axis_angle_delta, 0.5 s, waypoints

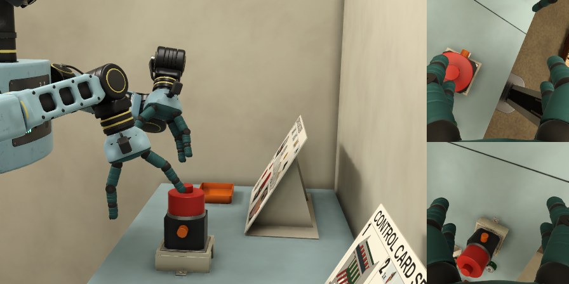R 436 -215 216, 35 0 -94, -89 -31 -33, 112, tips 19 -66 131, 19 66 131, -19 66 131, -19 -66 131. L 412 -19 272, 0 -58 -82, -86 -42 30, 112, tips 19 66 131, 19 -66 131, -19 -66 131, -19 66 131. Base. Camera 693 -1187 513, -13 97 -19, 99 14 1

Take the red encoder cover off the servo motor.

right position: 0.0 0.0 0.0; thumb: 0.0 0.0 0.0; middle: 0.0 0.0 0.0
left position: 5.6 3.1 -3.1; rotation: 0.53 -0.13 0.84 38.5; thumb: 0.0 0.0 0.0
base: 0.0 0.0 0.0
